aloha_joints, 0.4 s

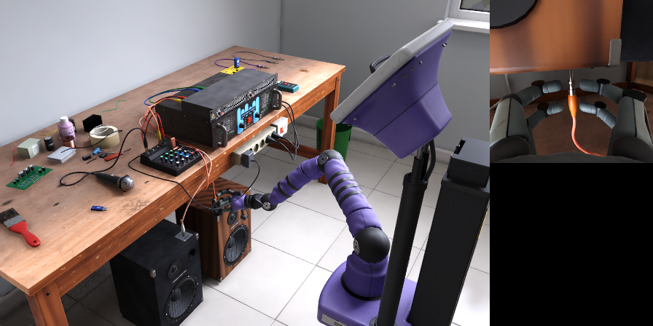R joints 46 68 39 93 131 38 83, 790 -109 440, 94 27 -19, -27 96 2, 23, tips 18 -20 131, 18 19 130, -18 20 130, -18 -20 131. Torso joints 62. Camera -245 1186 1613, 48 -71 -51, -83 -55 -1
[0.799, 1.194, 0.673, 1.620, 2.295, 0.656, 1.457, 0.18, 0.018, -0.020, 0.131, 0.018, 0.019, 0.130, -0.018, 0.020, 0.130, -0.018, -0.020, 0.131, 0.062]

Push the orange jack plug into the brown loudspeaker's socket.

[0.800, 1.248, 0.681, 1.594, 2.251, 0.770, 1.418, 0.18, 0.018, -0.020, 0.131, 0.018, 0.019, 0.130, -0.018, 0.020, 0.130, -0.018, -0.020, 0.131, 0.062]
